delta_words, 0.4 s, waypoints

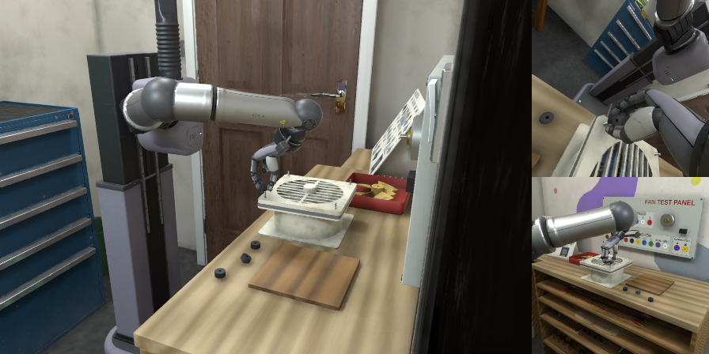R -1 337 914, -1 100 0, -81 0 59, 16, tips 13 25 104, 20 52 105, 6 54 105, -8 37 47. Base. Camera 463, 0 33 94, 100 0 0

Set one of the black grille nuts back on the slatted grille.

R down 7 tipaway 0 close 15t501508498i499496499m500496499r500499501 B500500500
